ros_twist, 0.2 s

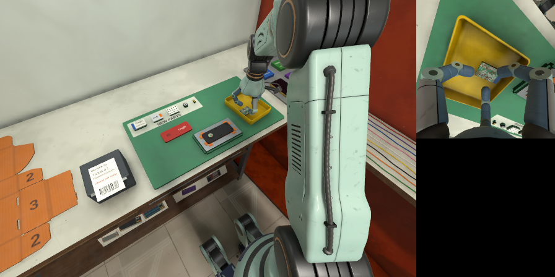R 434 -268 832, -1 -1 -100, -11 99 -1, 43, tips 0 -30 133, 25 15 132, -26 15 133. Base. Camera 46 171 1384, 50 -32 -81, -53 -84 0

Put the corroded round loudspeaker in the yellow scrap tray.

twist: {linear: {x: 0.000, y: 0.000, z: 0.021}, angular: {x: 0.00, y: 0.00, z: 0.00}}
gripper: {position: 0.044}
thumb: {thumb_x: 0.000, thumb_y: 0.000, thumb_z: 0.000}
index: {index_x: 0.000, index_y: 0.000, index_z: 0.000}
middle: {middle_x: 0.000, middle_y: 0.000, middle_z: 0.000}
cmd_vel: {linear: {x: 0.000, y: 0.000}, angular: {z: 0.00}}
